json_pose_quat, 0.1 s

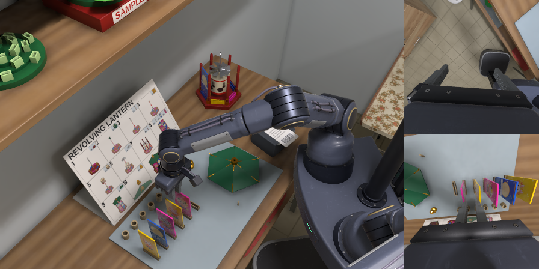R 565 -90 174, 0 -1 -100, 70 72 -1, 18. L 373 429 374, 0 0 -100, 0 -100 0, 110. Base. Camera 603 616 1257, -11 -64 -76, -99 15 1
{"right": {"position": [0.565, -0.090, 0.174], "rotation": [0.000, -0.376, -0.927, 0.003], "gripper": 0.018}, "left": {"position": [0.373, 0.429, 0.374], "rotation": [0.000, 1.000, 0.000, -0.001], "gripper": 0.110}, "base": [0.000, 0.000, 0.000]}

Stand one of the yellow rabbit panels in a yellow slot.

{"right": {"position": [0.571, -0.067, 0.173], "rotation": [0.001, -0.364, -0.931, -0.001]}}
